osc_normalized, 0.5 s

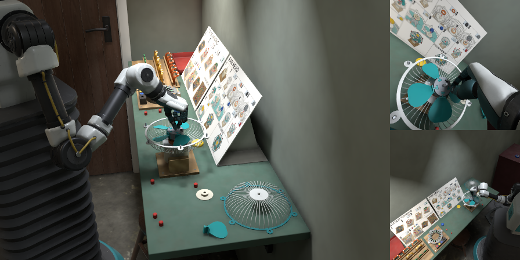R 384 -338 174, 0 -1 -100, 88 -47 1, 0, tips 15 43 124, 17 53 125, 6 43 69, -10 40 61, -21 39 55. Base. Camera -338 -1302 848, 55 67 -50, 77 -64 -1

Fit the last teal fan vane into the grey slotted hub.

[0.035, -0.022, 0.055, -0.025, 0.010, 0.056, 0.99, -0.003, -0.087, 0.018, -0.013, 0.078, 0.024, 0.001, 0.001, -0.005, 0.001, 0.006, 0.000, -0.008, -0.004, -0.003, 0.000, 0.000, 0.000]
